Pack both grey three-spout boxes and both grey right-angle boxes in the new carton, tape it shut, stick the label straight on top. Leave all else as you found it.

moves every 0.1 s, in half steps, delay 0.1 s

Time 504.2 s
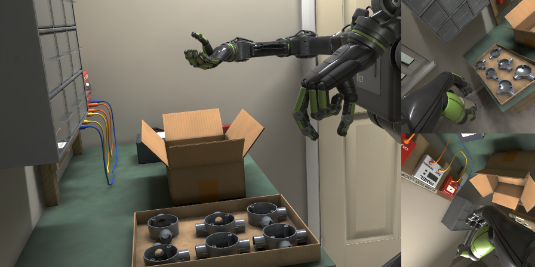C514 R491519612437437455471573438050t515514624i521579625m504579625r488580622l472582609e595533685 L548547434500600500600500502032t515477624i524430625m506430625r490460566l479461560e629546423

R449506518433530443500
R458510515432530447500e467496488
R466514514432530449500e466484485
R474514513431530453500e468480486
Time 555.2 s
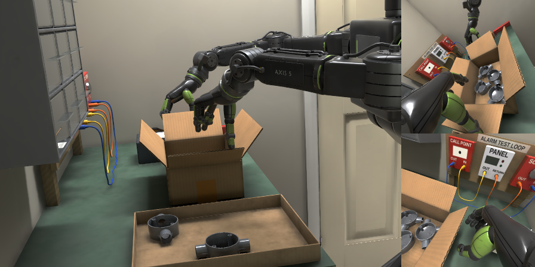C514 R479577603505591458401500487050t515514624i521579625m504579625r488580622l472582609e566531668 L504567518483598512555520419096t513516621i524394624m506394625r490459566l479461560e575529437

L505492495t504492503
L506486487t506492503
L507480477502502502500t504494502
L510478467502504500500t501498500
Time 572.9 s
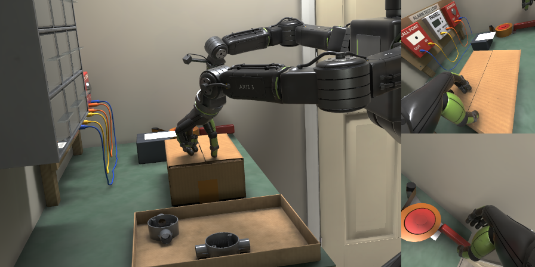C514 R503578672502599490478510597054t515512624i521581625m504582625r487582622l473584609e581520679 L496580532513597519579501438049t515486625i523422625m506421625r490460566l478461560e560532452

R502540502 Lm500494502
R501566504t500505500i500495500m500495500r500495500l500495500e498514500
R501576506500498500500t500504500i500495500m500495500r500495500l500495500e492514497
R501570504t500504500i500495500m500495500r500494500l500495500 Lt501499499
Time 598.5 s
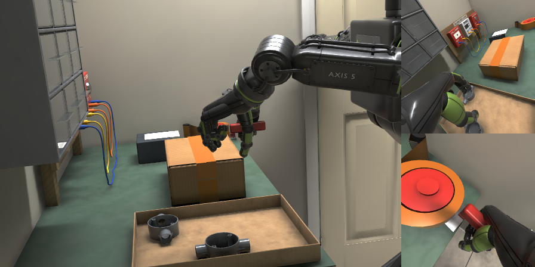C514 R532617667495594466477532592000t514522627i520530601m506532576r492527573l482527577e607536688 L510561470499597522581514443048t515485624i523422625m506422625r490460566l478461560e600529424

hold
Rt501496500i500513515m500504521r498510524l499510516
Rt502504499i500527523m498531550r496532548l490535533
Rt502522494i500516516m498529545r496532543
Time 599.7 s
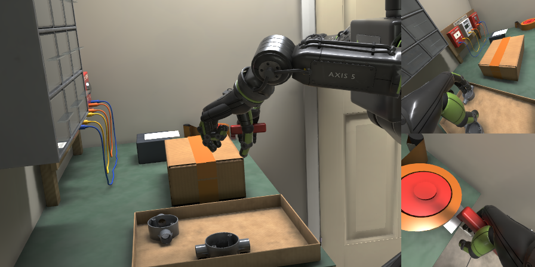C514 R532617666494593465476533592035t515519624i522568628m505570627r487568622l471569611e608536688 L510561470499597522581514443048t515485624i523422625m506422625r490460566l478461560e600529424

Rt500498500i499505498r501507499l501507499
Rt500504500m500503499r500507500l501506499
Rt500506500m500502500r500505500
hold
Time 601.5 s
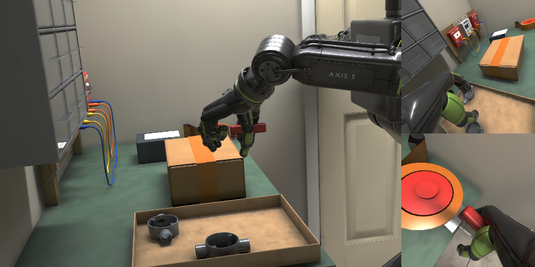C514 R532617666494594466477532592050t516514624i521579625m504579625r488580622l473582609e607537688 L510561470499597522581514443048t515485624i523422625m506422625r490460566l478461560e600529424

R500458512521508491500
R493454511526510489500
R483456510526510489500
R470466510519508492500
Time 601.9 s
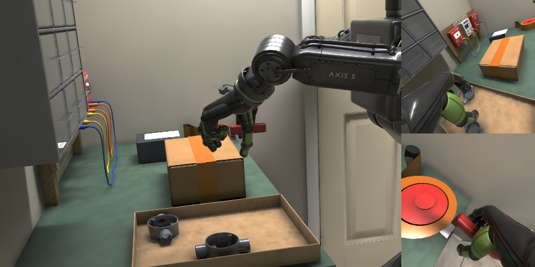C514 R531609670498598481484518597050t516514624i521579625m504579625r488580622l473582609e604538687 L510561470499597522581514443048t515485624i523422625m506422625r490460566l478461560e600529424

R463484509
R457496509
R453498506
R451498506500496500500
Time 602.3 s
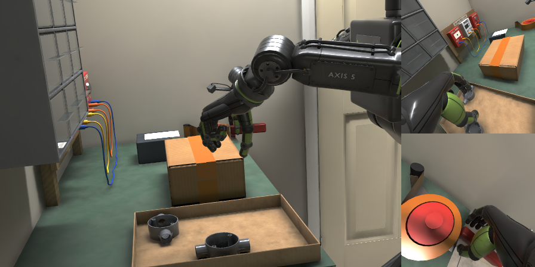C514 R523605672501599490488510599050t516514624i521579625m504579625r488580622l473582609e595543684 L510561470499597522581514443048t515485624i523422625m506422625r490460566l478461560e600529424

R449498504500494500500
R445498503500494502500
R445498503502494502500
R445498503502494500500
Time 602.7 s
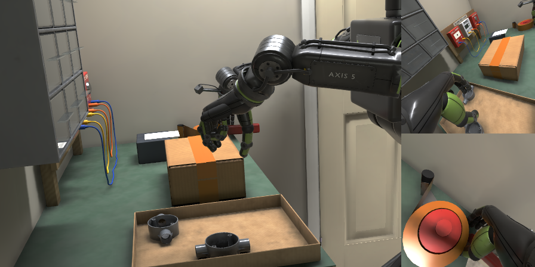C514 R511604673502599489485511598050t514514624i521579625m504579625r488580622l473582609e587547680 L510561470499597522581514443048t515485624i523422625m506422625r490460566l478461560e600529424

R445500501500494500500
R447498501500494502500t501501500
R447498501500494502500e457502472
R451498502500494500500e461498473
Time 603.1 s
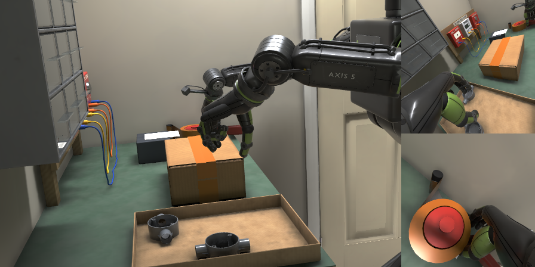C514 R499605673502599490480510597050t514514624i521579625m504579625r488580622l473582609e578550674 L510561470499597522581514443048t515485624i523422625m506422625r490460566l478461560e600529424

R461498503500496500500
R481494504
R505486505502498502500t502501500m500502500
R519464507m500503500
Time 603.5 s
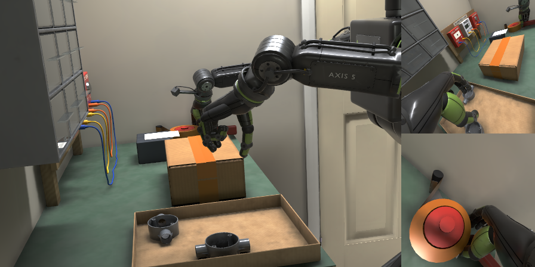C514 R491604673503599490477511597049t514514624i521579625m504577625r488580622l473582609e572550670 L510561470499597522581514443048t515485624i523422625m506422625r490460566l478461560e600529424

R521440507m500503500
R514422502502498502500t499500500m500504500
R507414493503492506500
R503432478508482513500
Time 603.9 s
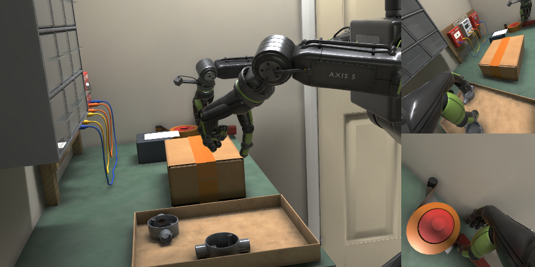C514 R493593674502600491475509596049t516515624i521579625m504578625r488580622l473582609e574546673 L510561470499597522581514443048t515485624i523422625m506422625r490460566l478461560e600529424

R501464460517468522500m500500501
R498486449520460529500m500499500
R497494447520456531500m500498500
R497496447522456531500e536496521
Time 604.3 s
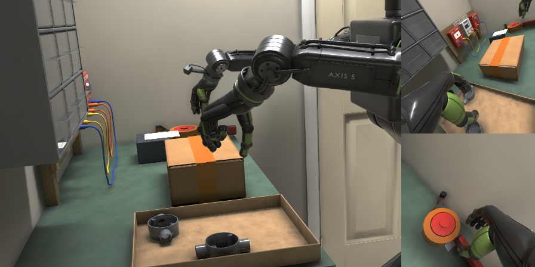C514 R492584666487599501454493589050t515515624i521579625m504581626r488580622l473582609e580544677 L510561470499597522581514443048t515485624i523422625m506422625r490460566l478461560e600529424

R497496447522458533500
R496494449520458533500
R496496449520456531500
R495496449520456531500
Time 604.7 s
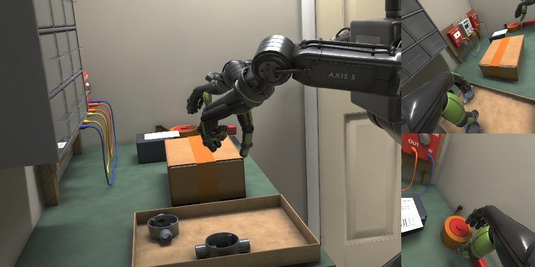C514 R490583655461592509433466566050t515515624i521579625m504579625r488580622l473582609e588544681 L510561470499597522581514443048t515485624i523422625m506422625r490460566l478461560e600529424

R496498451520458531500
R496498451522456533500
R494496451522456533500
R494496451520456531500
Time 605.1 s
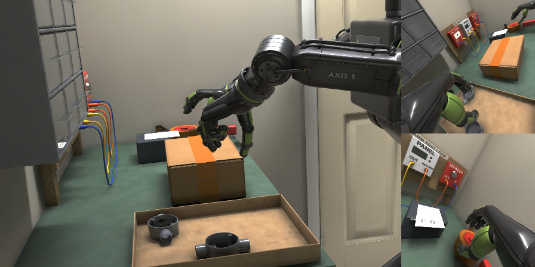C514 R488582643438578506428440535050t515515624i521579625m504579625r488580622l473582609e593546683 L510561470499597522581514443048t515485624i523422625m506422625r490460566l478461560e600529424

R494496453520456531500
R495498457518462529500
R497498463515468524500
R497496477510478517500
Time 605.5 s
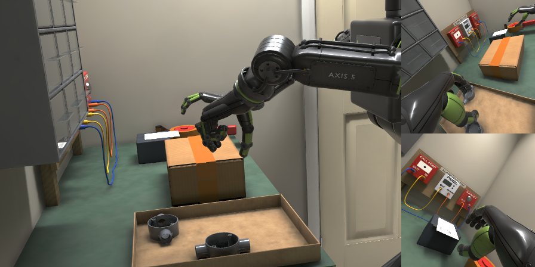C514 R486581632422563494437422502050t515515624i521579625m504579625r488580622l473582609e595549683 L510561470499597522581514443048t515485624i523422625m506422625r490460566l478461560e600529424

hold
hold
hold
hold
hold
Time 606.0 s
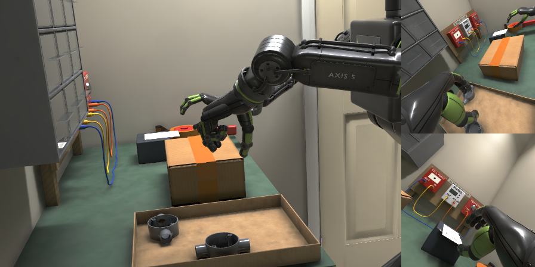C514 R485581629419557489443418493050t515515624i521579625m504579625r488580622l473582609e595550682 L510561470499597522581514443048t515485624i523422625m506422625r490460566l478461560e600529424

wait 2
R488520498t500507500i500493500m500493500r500493500l500492500
R472540496t500505500i500498501m500499500r500494500l500494500e472524482
R465542493t501519497i500491499m500495499r500494500l500495500
R463530493t500503500i500495500m500495500r500495500l500495500
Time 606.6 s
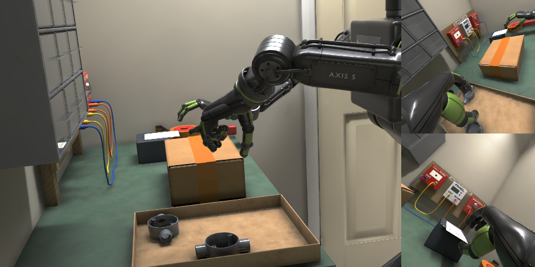C514 R481587629419557489443418493041t515520624i521576625m504576625r488574622l473576609e592553681 L510561470499597522581514443048t515485624i523422625m506422625r490460566l478461560e600529424

R465518493t500501501i500495500m500495500r500495500l500495500
R468506496t500497501i500497500m500496500
R482498500t501512497i500494499m500497499
R496498499t503528491i500486497m500493498
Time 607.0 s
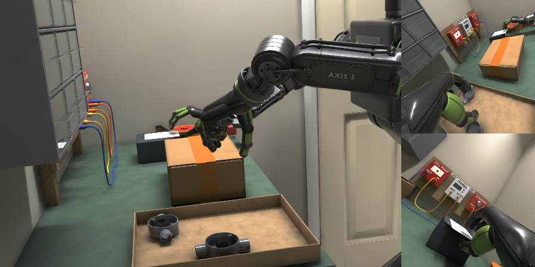C514 R473590628419557489443418493029t515525624i521568625m504570625r488569622l473571609e586558676 L510561470499597522581514443048t515485624i523422625m506422625r490460566l478461560e600529424

Rt500505499i500498500m500498500
Rt499488503i500505501m500501501
Ri500508502
hold
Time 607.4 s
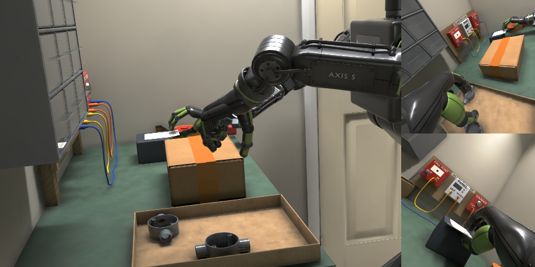C514 R473590627419557489443418493020t516531623i521566625m504568625r488569622l473571609e586558676 L510561470499597522581514443048t515485624i523422625m506422625r490460566l478461560e600529424

hold
hold
hold
Rt500504500i500495500m500495500r500495500l500495500 Lt500489500i500511500m500511500
Lt500493500i500503500m500503500
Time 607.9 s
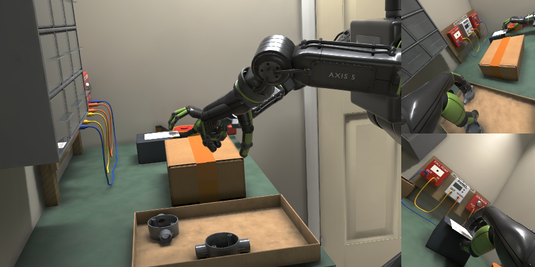C514 R473590627419557489443418493027t515526624i521568625m504568625r488569622l473571609e586558676 L510561470499597522581514443047t515484624i523422625m506422625r490460566l478461560e600529424

Rt500504500i500494500m500495500r500495500l500495500 Lt500497500i500502500m500503500
Rt500504500i500494500m500495500r500495500l500495500 Lt500497500i500504500m500505500
Ri500494500m500495500r500495500l500495500 Li500504500m500505500
Rt500503500i500494500m500495500r500495500l500495500 Li500504500m500504500
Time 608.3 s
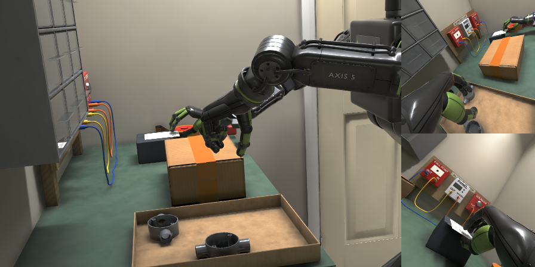C514 R473590627419557489443418493014t515531624i521560626m504561625r488562622l472563609e586558676 L510561470499597522581514443032t515477624i523429625m506430625r490460566l478461560e600529424

Rt500503500i500494500m500495500r500495500l500495500 Lt500494499i500503500m500503499
Rt500504500i500494500m500495500r500495500l500495500 Lt501483496i499508498m500508497r500500497l501499498
Ri500495499m500495500r500495500l500495500 Lt500497500i500502500m500502500r499500500l501500500
Rt499504500m500495500r500495500l500495500 Lt500505501i501498500m500497501r500500501l500500501
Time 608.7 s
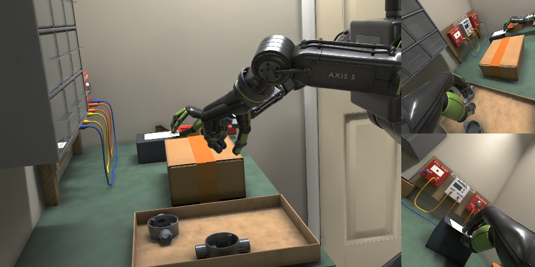C514 R473590627419557489443418493004t516535624i521553626m504554625r488555622l472557609e586558676 L510561470499597522581514443014t516465622i523436624m506437623r490460564l479461558e600529424

R502500500t500505500i500498499 Li501497501
Rt500502500m500499500r500497500l501497500
Rt501511496i499494498m500496498r500495500l501496500
Rt502521491i499488495m500493496
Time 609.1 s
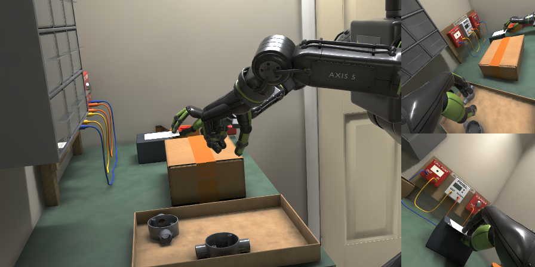C514 R473590627418557489444418493002t515535625i521552626m504553626r488550622l472552609e586558676 L510561470499597522581514443026t515473624i524433625m506432625r490460566l478461560e600529424

Rt503528487i499484493m501491495r501496498
Rr501494497l500499500
R504496501t503525489m501491495
R506484499
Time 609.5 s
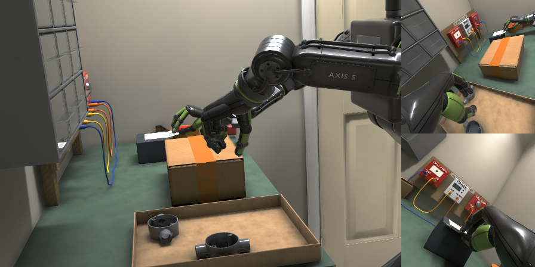C514 R473589628418556490444417493000t516539623i527550625m505551625r487549622l473549609e586558676 L510561470499597522581514443026t515474624i524433625m506432625r490460566l478461560e600529424

R511466493m500493497
R516442486500500500500i493486493r502495498
R515426476500500502500
R513424461499500504500m500491495r500499500e491474505
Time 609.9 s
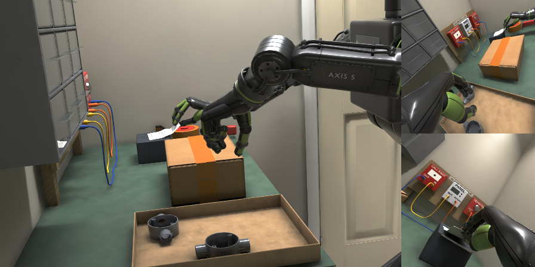C514 R475581626418557490444418493000t514541623i521550625m505551626r489544620l473549609e587555678 L510561470499597522581514443026t515474624i524433625m506432625r490460566l478461560e600529424

R514424451499502506500e482478498 L497500510500502500500
R517428444499502506500t507522490i502486494 L490502527498506502500
R522440436499502506500 L484504544496512501500
R528452425499502508500 L480504558494516503500
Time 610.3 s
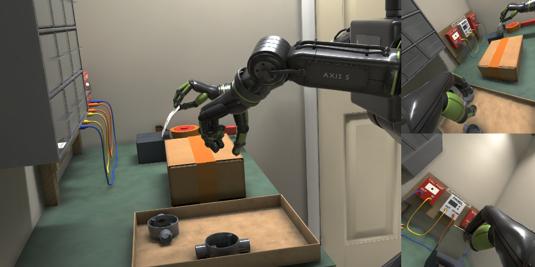C514 R478565614416553490447415494000t513541623i517550625m504551625r488544620l473549609e584551678 L508562474499598521579514441026t515474624i524433625m506432625r490460566l478461560e598529425

R533468418499502510500 L478506564494518503500
R536484412499502510500e457528460 L477506568494518503500e447496523
R538494410501502510500 L475506567494518503500e446494527
R538498410501502510500 L475504565495516505500
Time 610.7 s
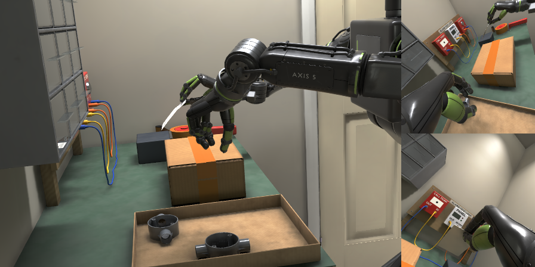C514 R485559596412547492453412496000t513541623i517550625m504551625r488544620l473549609e576555671 L503563488499599517570512430026t515474624i524433625m506432625r490460566l478461560e587529429

R540500408499502508500 L477506568495518505500
R540500408499502510500e459546428 L477506568494518503500
R538500410499502510500i502484493e461542424 L475506567494518503500
R536500412499502508500e466540419 L477506568494518503500
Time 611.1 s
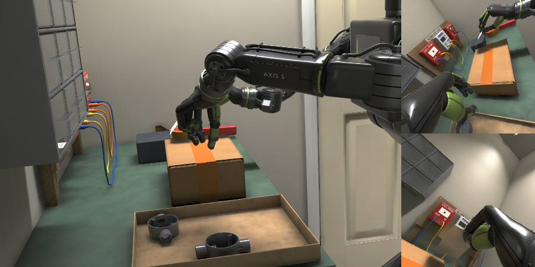C514 R493559576409541493459409497000t514541623i517551625m504551625r488544620l473549609e567565658 L497565502499599512560511420026t515474624i524433625m506432625r490460566l478461560e575530437

R531500419499500506500e472534424 L477506568494518503500
R519500432499500504500e476522434 L477506568493518505500
R511500447t502522490i496486493 L480504562495516505500
R507498461 L483502550496512503500
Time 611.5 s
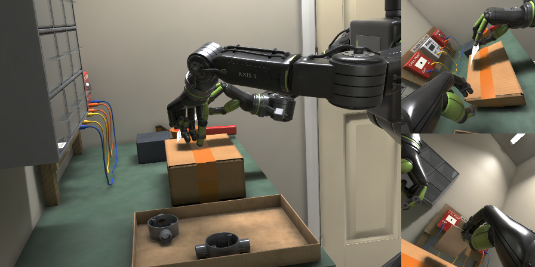C514 R498559559407537494463407497000t517540623i524550625m504551625r488544620l473549609e560572641 L491567516498600508548508412026t515474624i524433625m506432625r490460566l478461560e564530447

R505500476 L490502533498508502500
R503498490 L496500516
Ri502483492m501494496 L501498504
hold
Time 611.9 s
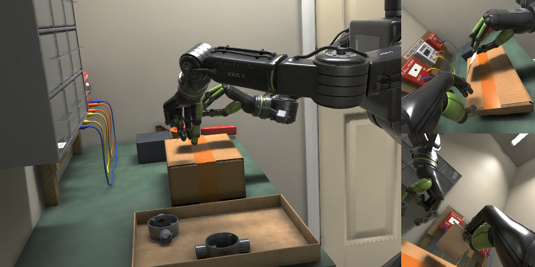C514 R499559554407537494463407497000t515541623i517551625m504549625r488544620l473549609e559574635 L489568522497600507543507410026t515474624i524433625m506432625r490460566l478461560e559530453

hold
Ri498485493m500492496
hold
L502498498
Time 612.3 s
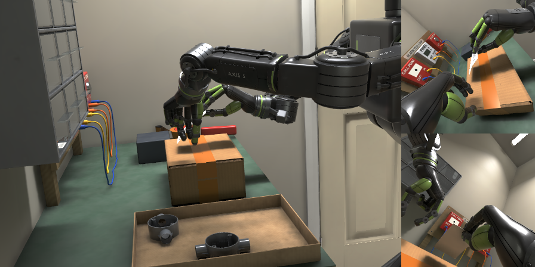C514 R499559554407537494463407497000t516541623i518551625m505550625r488544620l473549609e559574635 L489568522497600507543508410026t515474624i524433625m506432625r490460566l478461560e559530453

Ri502483492
hold
Rt501521491 L502498500
Ri498485493
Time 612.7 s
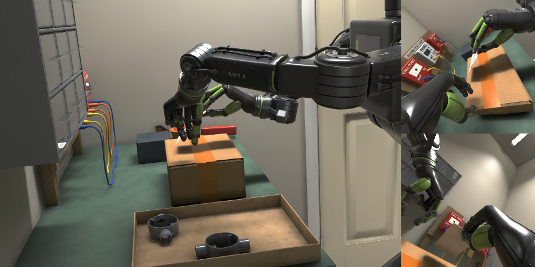C514 R499559554407537494463407497000t518541623i522550625m505550625r488544620l473549609e559574635 L489568522497600507543508410026t515474624i524433625m506432625r490460566l478461560e559530453

L499498504
R502502502502496500500 L493498519
R503506504504492501500i502482491 L489500535
R503508506506488501500 L486500543e476492533
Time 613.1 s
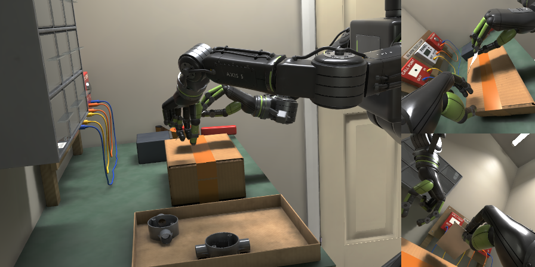C514 R499560554408537492463407495000t515541623i517551625m505549625r488544620l473549609e559573636 L488568524497600507543508410026t515474624i524433625m506432625r490460566l478461560e558530454

R501510506508484501500 L484500542
R501512506508484501500t500521490i499485493 L484498542
R503514504508484501500 L485498540
R506518503506488501500 L485498540
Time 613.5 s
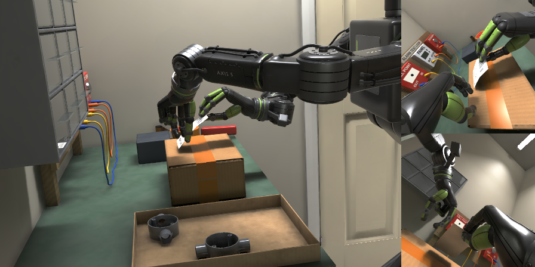C514 R499563555409537484464408486000t515541623i518550625m505550625r488544620l473549609e561571642 L484569533497600507543507410026t515474624i524433625m506432625r490460566l478461560e554529461

R508524503i502482492e507500511 L485498540
R516530502e507506505 L487500541
R522530503 L487500539
R524532503i498485493 L485500538
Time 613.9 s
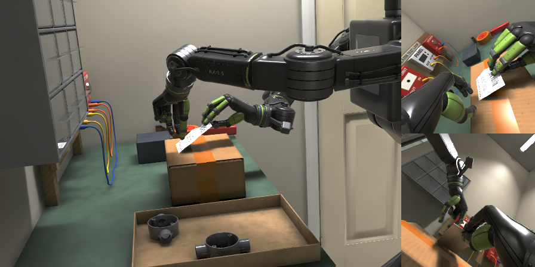C514 R501569555409538481465408483000t516540623i522550625m505550625r488544620l473549609e563571646 L480569542498600507543507410026t515474624i524433625m506432625r490460566l478461560e549529469

R520532503i497487493 L489502539500500502500
R516528500 L508514535
R512522500 L526528530
R508512499i496488495m500491495 L531536522
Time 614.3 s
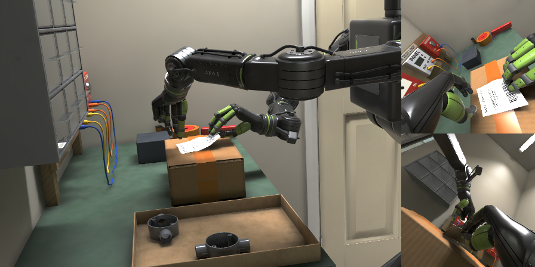C514 R505576556409538481465408483000t517540623i524550625m505551625r488544620l473549609e566575646 L480572550497600507543507410026t515474624i524433625m506432625r490460566l478461560e547530476

L528536518e503508492
Rt500520491i497486494 L519534510e500510498
Ri498484492 L512528504
Ri497486493 L506516499
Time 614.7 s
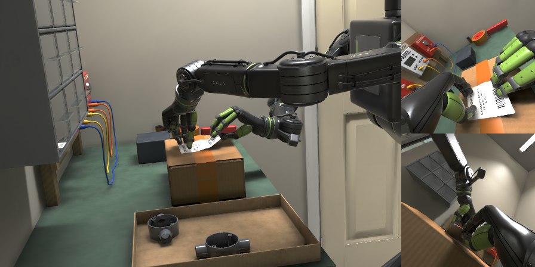C514 R505576556409538481465408483000t517540623i525550625m506551625r488544620l473549609e567576646 L485580553497600507543507410026t515474624i524433625m506432625r490460566l478461560e548532475

Rt500521491i494490495m499491494 L504506499
Lt500501501m500501500
Ri496487494m500491495 Lt500498500i500501500l500500499
Ri498484492m501491495 Lt501494499i499503499m500503499r500500498l500500498
